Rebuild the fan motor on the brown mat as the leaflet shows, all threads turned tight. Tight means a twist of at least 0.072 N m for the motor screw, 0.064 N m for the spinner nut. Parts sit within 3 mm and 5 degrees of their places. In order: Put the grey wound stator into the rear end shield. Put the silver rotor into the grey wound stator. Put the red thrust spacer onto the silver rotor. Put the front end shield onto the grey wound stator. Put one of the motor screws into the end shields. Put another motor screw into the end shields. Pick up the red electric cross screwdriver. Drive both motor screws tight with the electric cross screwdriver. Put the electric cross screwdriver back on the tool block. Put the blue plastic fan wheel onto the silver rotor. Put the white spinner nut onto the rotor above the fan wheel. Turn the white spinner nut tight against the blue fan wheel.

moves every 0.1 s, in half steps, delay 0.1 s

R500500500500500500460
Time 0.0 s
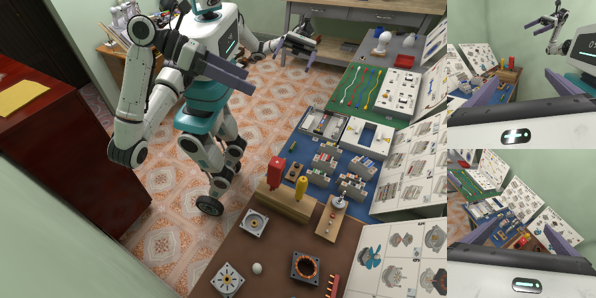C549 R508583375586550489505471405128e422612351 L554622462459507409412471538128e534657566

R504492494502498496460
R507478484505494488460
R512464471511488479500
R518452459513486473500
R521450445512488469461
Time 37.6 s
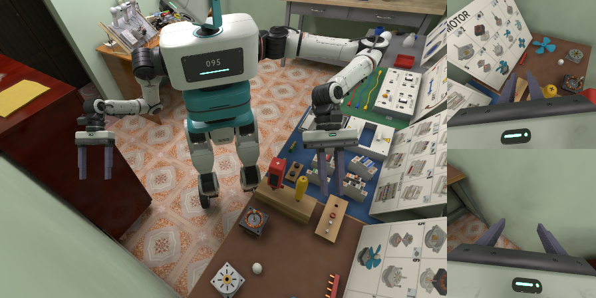C549 R363667367495564423400500507090e394667474 L561650330499568427400500501029e611603436

L538588542500508500500e518512565
L538584540500508500503e513502557
L534578532500508500500
L525566519500508500500
L512548501
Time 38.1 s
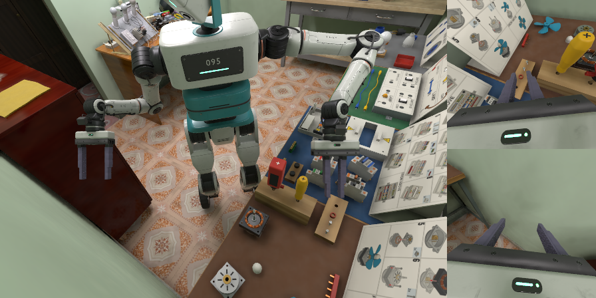C549 R363667367495564423400500507090e395666474 L570671339493568427400500509032e614605449

L506530492
L502516492
L500506496500502500500
L500502498
hold
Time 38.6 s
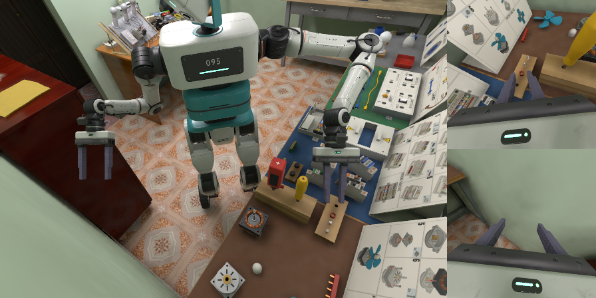C549 R363667367495564423400500507090e395666474 L571676337492568427401500510032e614606447

hold
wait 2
L497510488
L497522476502498500500
L499524474
L499520478
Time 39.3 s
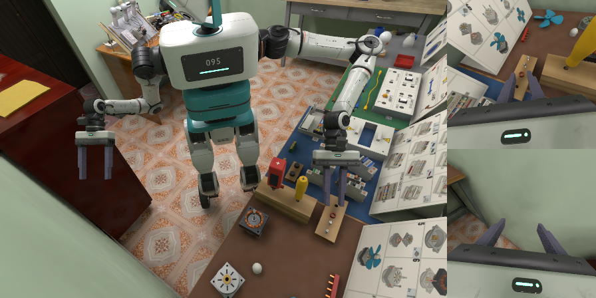C549 R363667367495564423400500507090e395666474 L571679334493569428400500510032e613608443

L497520480
L497518480
L497512484
L502506492
L500504498
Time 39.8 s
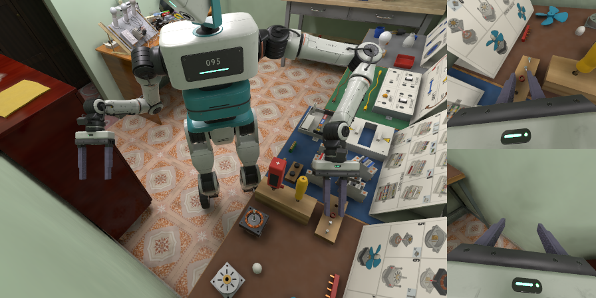C549 R363667367495564423400500507090e395666474 L570683329493569428400500510032e611611438

L500502500
hold
hold
L500500500500500500468
hold
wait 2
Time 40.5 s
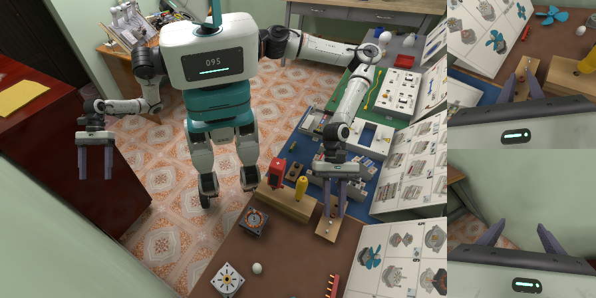C549 R363667367495564423400500507090e395666474 L570684329493569428400500510017e611611438

hold
hold
L500492500
L500480500
L496460498500498500500
L486438493500496500500
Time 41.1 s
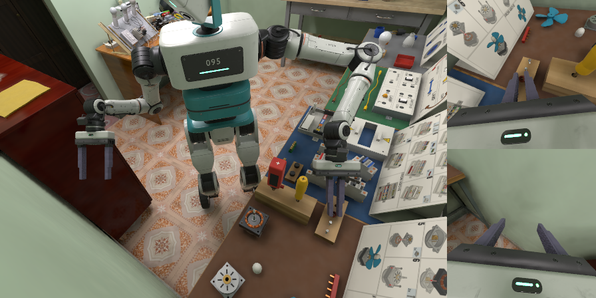C549 R363667367495564423400500507090e395666474 L570677328494569427400500508016e611610439

L477420487500492500500e497478482
L467410482500488500500e492478468
L461406478500484500500e488478457
L461406478500484500500
L459410480500486500500
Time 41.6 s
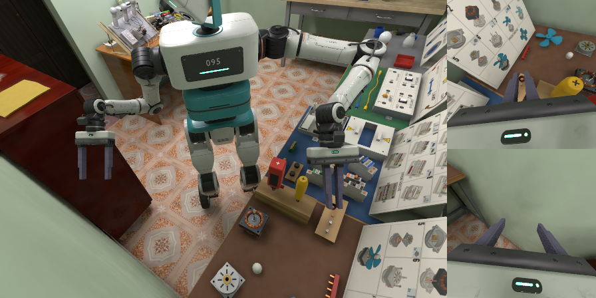C549 R363667367495564423400500507090e395666474 L561655324502568427400500498016e609604430

L455418482500486500500
L445432487500484500500
L433448492500484500500
L420466498500484500500e446480423
L410482503500486500500e434482421
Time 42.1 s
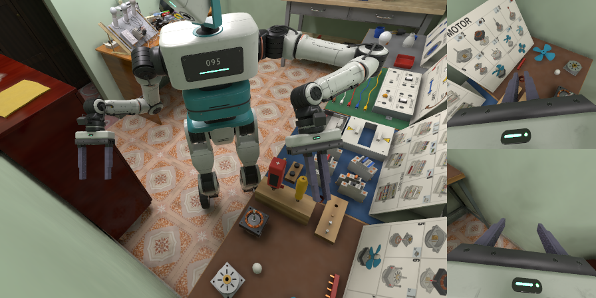C549 R363667367495564423400500507090e395666474 L545638321512569428401500483016e598598412

L402494507500486498500e424490420
L400500509500486500500e412496423
L406506509500486500500e410494433
L420514508500486500500
L438534507500486500500
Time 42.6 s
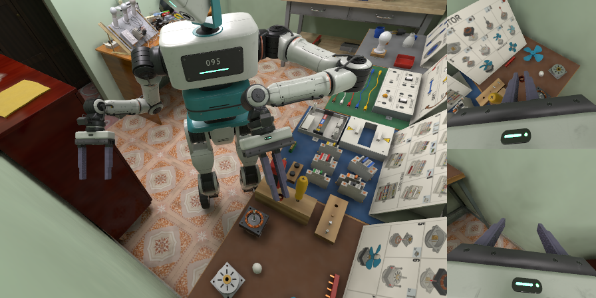C549 R363667367495564423400500507090e395666474 L518639323523569431405500468016e576597392

L458564506500486500500
L476574503500488500500
L492564502500490502500
L500544502500494502500
L500526500500498500500
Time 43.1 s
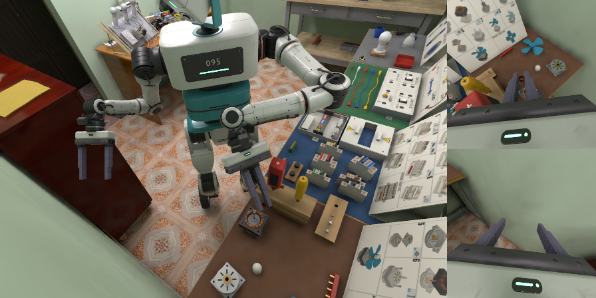C549 R363667367495564423400500507090e395666474 L514654324529569434409500460016e566605388

L500510500
L500504500
hold
hold
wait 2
L488504505e488488495
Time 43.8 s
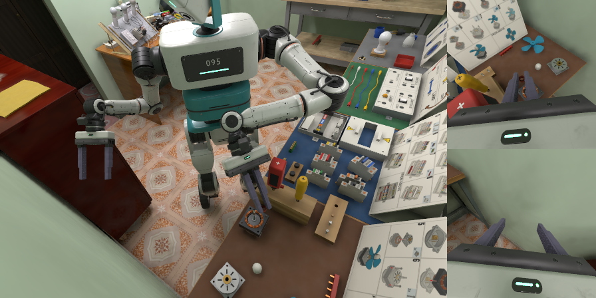C549 R363667367495564423400500507090e395666474 L513656324530569434409500459016e566606388

L476510509500498500500e475480489
L472510509e473486489
L474510509
L484510507
L492512502
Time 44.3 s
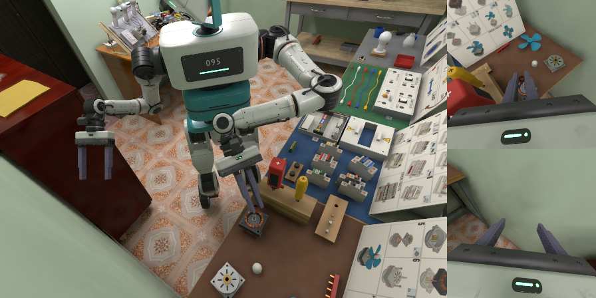C549 R363667367495564423400500507090e395666474 L508659326530569434409500459016e560604386

L496518500
L498526500
L500534500
L500538500
L500534500
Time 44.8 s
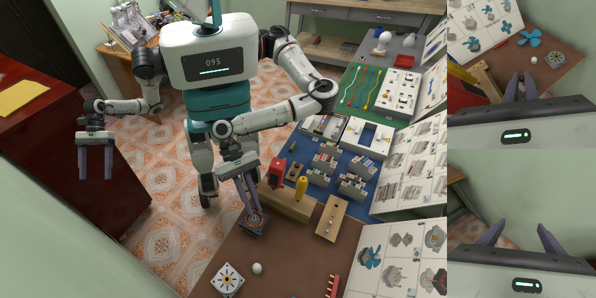C549 R363667367495564423400500507090e395666474 L507666326530569434409500459016e559608386

L500524500
L500514500
L500504500
hold
hold
L500510500
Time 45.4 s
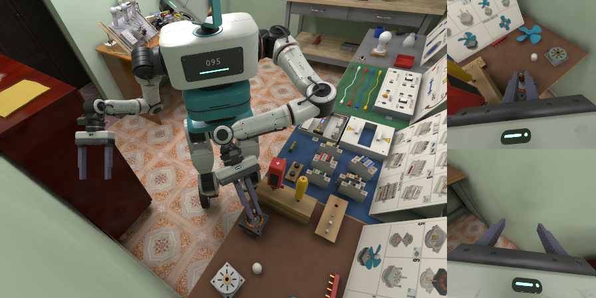C549 R363667367495564423400500507090e395666474 L507670326530569434409500459016e559610386

L500522500
L500528500
L500524500
L500518502
L500514500
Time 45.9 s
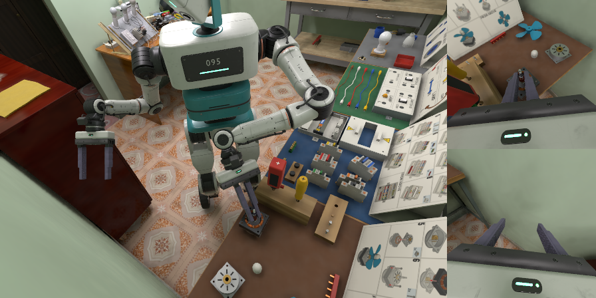C549 R363667367495564423400500507090e395666474 L507676326530569434409500459016e559613386

L500508500
hold
hold
hold
R523502485500494500500 L500500500500500500510
R548504467500488500500 L500498502500500500507
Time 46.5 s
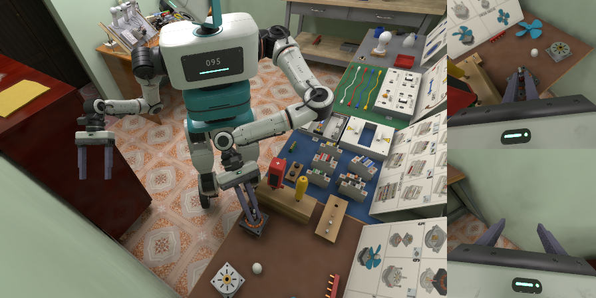C549 R363667367495564423400500506090e395666474 L507677326530569434409500459016e558614387

R568504452500482500500 L496490508
R579506444498480500500 L491480519e496474494
R587508439498478498500 L487472527e489460491
R589506439500478498500 L486466531e492464492
R587506441500478500500 L487456527500506500500e504472498
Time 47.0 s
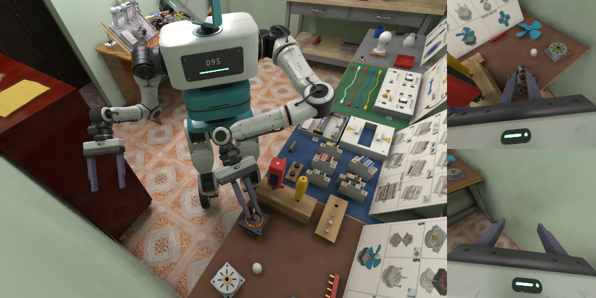C549 R384669353509563423401501488090e392669463 L505672331530569434409500459023e557607385

R587506441498476500500 L489444519498514500500
R587506441498476498500 L492434508498522500500
R587506441498478498500e505508436 L492424498496530500500
R587506441498478500500e508506433 L494422496496532500500
R589506441500478498500e510504431 L496424496496532500500
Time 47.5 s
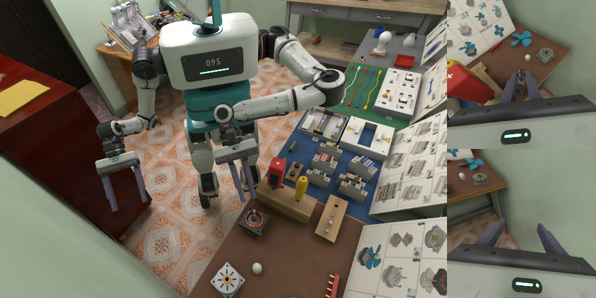C549 R408670336525562426405500468090e392672446 L502654334516567427403499477023e567596388

R587506441500478498500e510502431 L506430492496534498500
R587508441498476500500e514500431 L517440487498534498500
R587506441498476500500e518498431 L533450482498532500500
R587506441498478498500 L543458476496532502500e588502563
R587506443498478498500 L553466473496532500500
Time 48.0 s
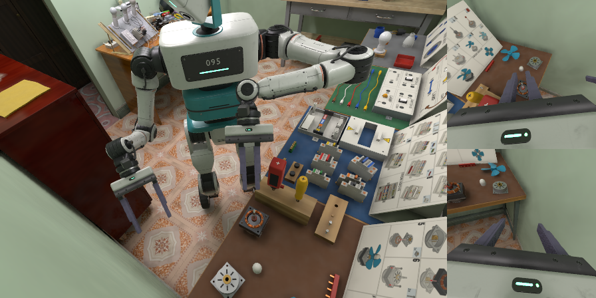C549 R432672320541562433414500448090e396671426 L507637331493564424400499508023e587590401

R589506443500478498500 L557470473496534500500
R587506441500478498500 L559468471496534500500
R585506443498478498500e536482432 L555470473496530500500
R585506443498478498500e541478436 L533480484496518500500
R585506445498478498500e541472436
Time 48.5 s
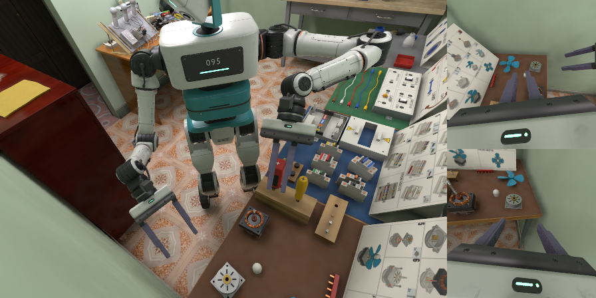C549 R458675303555561444429500430090e405666407 L522629323471561427407500537023e602591418

R579508448498478498500e539468438 L500500500500502500500
R572510452498480498500e537466444
R554512463498486498500e530472458
R537514476500492498500e523482475
R521512487500496498500
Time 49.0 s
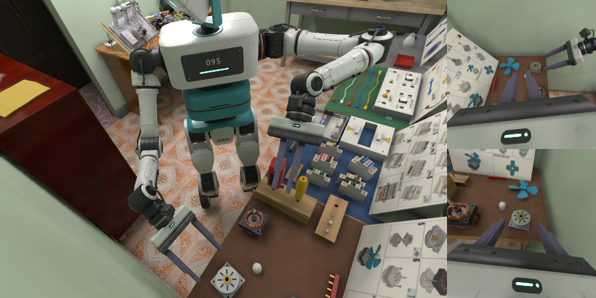C549 R474677293564561452440500420090e414658394 L522629323470561427408500538023e602591418

R512506493
hold
R500500498500500500500
hold
R500500500
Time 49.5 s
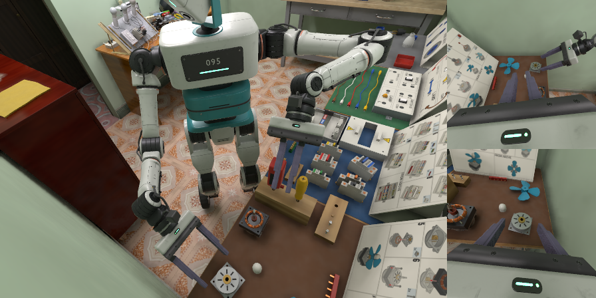C549 R476679291565560453441500419090e415657393 L522629323470561427408500538023e602591418

hold
hold
R512512491
R523522483498498500500
R525524483
R523520485
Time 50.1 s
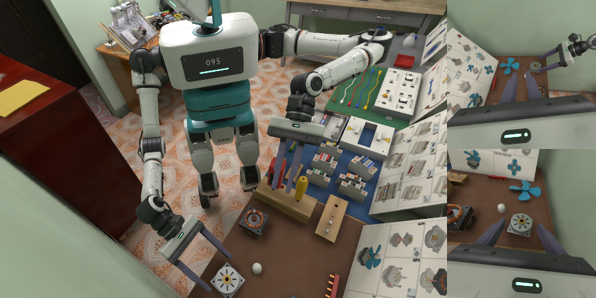C549 R481683288565560454442500418090e418656391 L522629323470561427407500538023e602591418

R521518485
R519516485
R513512489
R508506494
R502502498
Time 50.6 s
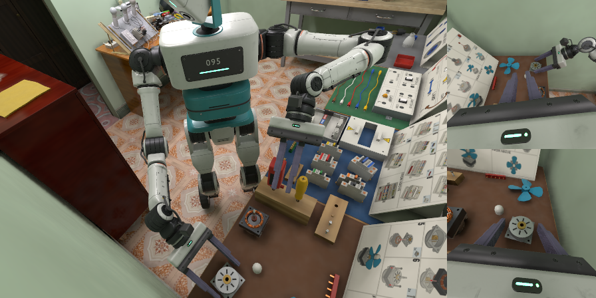C549 R485686285565560453442500418090e421653389 L522629323470561427407500538023e602591418

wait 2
R500500500500500500460
R500500500500500500460
R500500500500500500460
hold
R500500500500500500460
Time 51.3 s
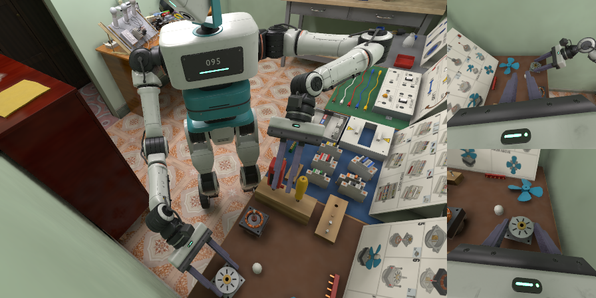C549 R485686285565560453442500418067e421653389 L522629323470561427408500538023e602591418

R500500500500500500490
R500494500500500500490
R500486500500500500490
R504466508
R511442521500496500500e500504502
R520424539500494500500e502504504
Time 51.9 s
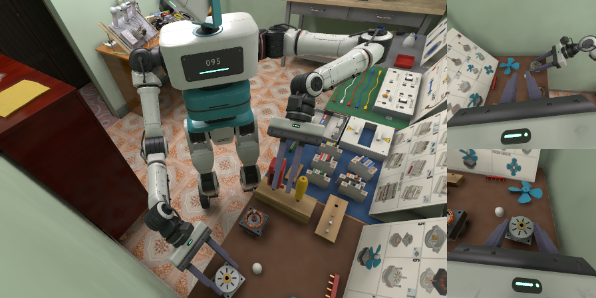C549 R485681287565560454442500418067e421654389 L522629323470561427408500538023e602591418

R531416554500492500500e502504506
R538422566500490500500e504508508
R544436574502488498500
R548450582502486498500
R551458587500488500500
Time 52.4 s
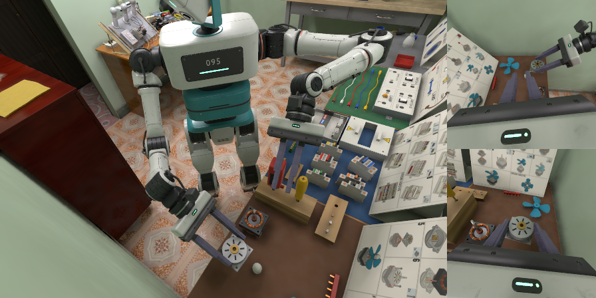C549 R494661303569560459449500414067e422657392 L522629323470561427408500538023e602591418

R551468587500488500500e517518523
R546474582502488498500e519516521
R538486568502490498500e513512517
R529498549500492500500e509510516
R520506531500494500500
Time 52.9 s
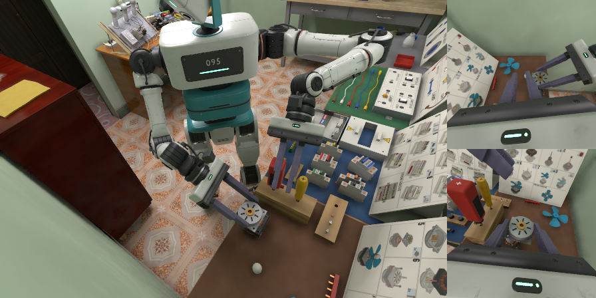C549 R506655325572560466458500409067e425661397 L522629323470561427408500538023e602591418

R511504517
R504502508
hold
hold
R500500500
hold
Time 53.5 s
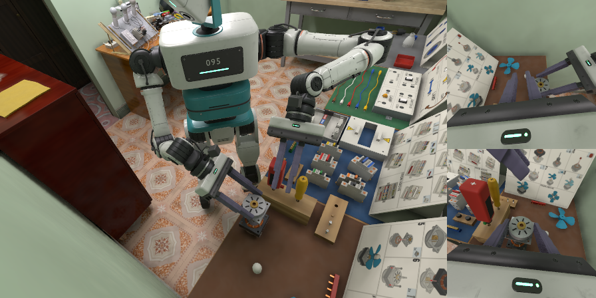C549 R508655327573560467459500409067e425661399 L522629323470561427408500538023e602591418

hold
R500512500
R500524500500498500500
R500534500
R500538500
R500538500
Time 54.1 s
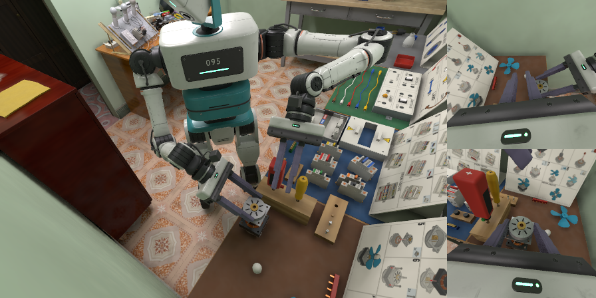C549 R508662327573560468460500408067e424663401 L522629323470561427408500538023e602591418

R500536500
R500532500
R500526500e503510516
R500522500
R500518500
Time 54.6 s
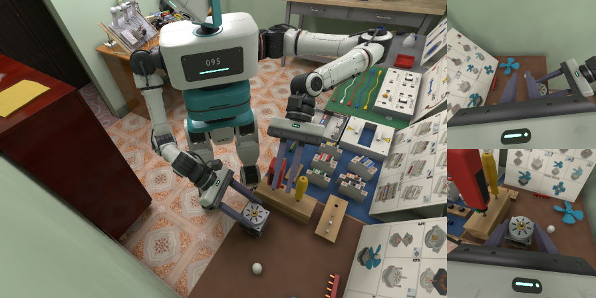C549 R508671327573560468460500408067e423666405 L522629323470561427407500538023e602591418

hold
hold
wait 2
R500500500
R500502500
R500508500
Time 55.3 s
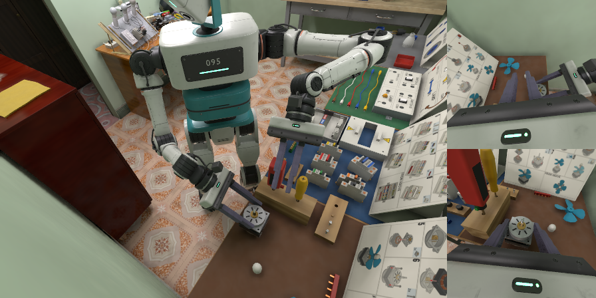C549 R508672327573560468460500408067e423666406 L522629323470561427408500538023e602591418

R500514500
R500516500
R500516500
R500510502
R500504502
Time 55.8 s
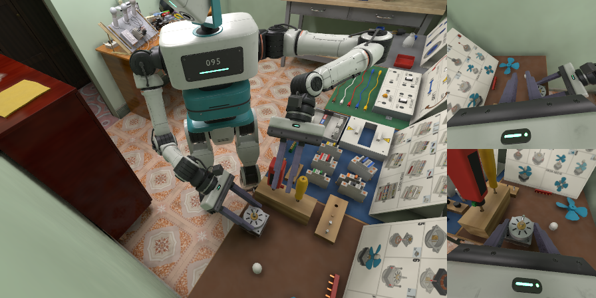C549 R508676327573560468460500408067e422667407 L522629323470561427408500538023e602591418

hold
hold
R500502500500500500515 L524512499508502496500
R498500500 L552524497518504491500
R488492505 L576534494523506487500
R477482511 L588542495527506485500
